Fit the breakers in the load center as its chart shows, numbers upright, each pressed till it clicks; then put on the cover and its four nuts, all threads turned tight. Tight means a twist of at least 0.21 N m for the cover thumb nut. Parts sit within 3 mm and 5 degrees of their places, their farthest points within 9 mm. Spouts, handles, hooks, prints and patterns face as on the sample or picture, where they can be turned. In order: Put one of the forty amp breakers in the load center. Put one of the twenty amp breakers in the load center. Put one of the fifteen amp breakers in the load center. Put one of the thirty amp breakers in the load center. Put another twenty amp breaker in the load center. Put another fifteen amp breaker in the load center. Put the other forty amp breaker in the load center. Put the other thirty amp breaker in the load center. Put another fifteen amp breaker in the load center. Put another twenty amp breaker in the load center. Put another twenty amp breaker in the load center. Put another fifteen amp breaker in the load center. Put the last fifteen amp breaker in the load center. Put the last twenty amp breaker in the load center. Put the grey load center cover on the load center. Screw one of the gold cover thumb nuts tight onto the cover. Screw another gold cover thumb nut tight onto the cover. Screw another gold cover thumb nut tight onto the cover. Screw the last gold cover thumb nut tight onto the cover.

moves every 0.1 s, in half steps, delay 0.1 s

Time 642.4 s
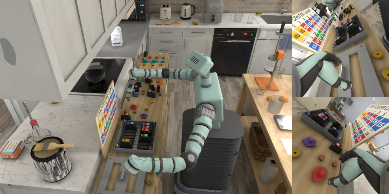C536 R454764620500600499459499409060t513503604i517575605m504576605e529737665 L465764444500600500541500409060t513497604i517425605m503425605e541737438

R494498528500486500500 L504496502
hold
hold
R503498501503500501500
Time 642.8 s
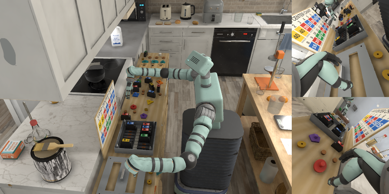C536 R452764625500600499467499405060t513503604i517575605m504576605e527734663 L465764444500600500541500409060t513497604i517425605m503425605e541737438

hold
B500497500
B500493500
B500488500
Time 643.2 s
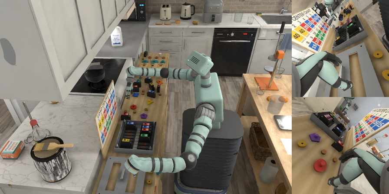C536 R452764625500600500467500405060t513503604i517575605m504576605e527734663 L465764444500600500541500409060t513497604i517425605m503425605e541737438

B500483500
B500479500
B500474500
B500469500
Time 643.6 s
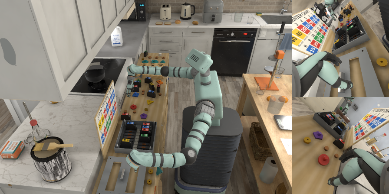C536 R453764633500600500467500405060t513503604i517575605m504576605e528734670 L466764452500600500541500409060t513497604i517425605m503425605e543737445

B500465500
B500461500
R504496502 B500456500
B500452500
